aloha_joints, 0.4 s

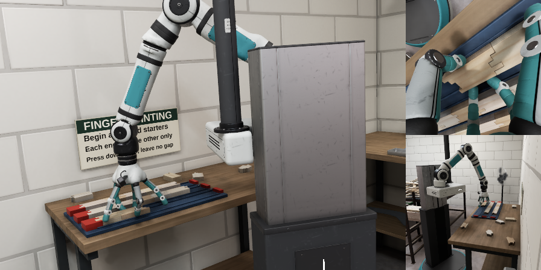R joints -72 43 111 0 26 48, 209 462 34, 0 0 -100, 91 41 0, 47, tips 0 -32 147, 100 -32 139, 19 25 147, -18 25 147, -99 -32 139. Torso joints 785. Base. Camera -995 413 439, 98 -16 -15, -17 -98 -7
[-1.260, 0.753, 1.935, -0.007, 0.451, 0.839, 0.30, 0.000, -0.032, 0.147, 0.100, -0.032, 0.139, 0.019, 0.025, 0.147, -0.018, 0.025, 0.147, -0.099, -0.032, 0.139, 0.785, 0.000, 0.000, 0.000]

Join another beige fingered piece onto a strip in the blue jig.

[-1.260, 0.740, 1.940, -0.007, 0.458, 0.840, 0.32, 0.000, -0.034, 0.147, 0.100, -0.032, 0.140, 0.019, 0.027, 0.147, -0.020, 0.027, 0.147, -0.099, -0.032, 0.139, 0.785, 0.000, 0.000, 0.000]
